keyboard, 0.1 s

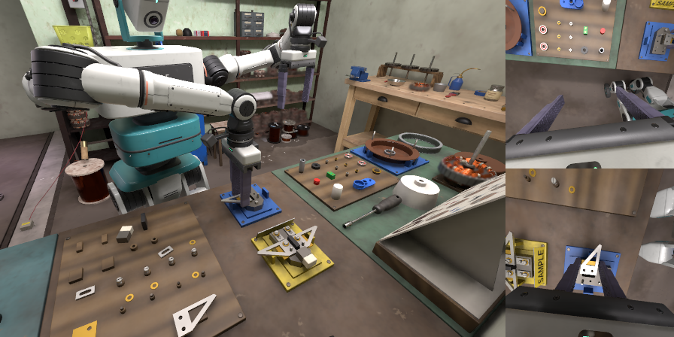R -25 406 518, 0 100 0, -49 0 87, 45. L 154 226 842, 0 100 0, -74 0 -68, 128. Base. Camera 444, 1 52 85, 100 -2 0

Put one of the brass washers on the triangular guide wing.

R> r6
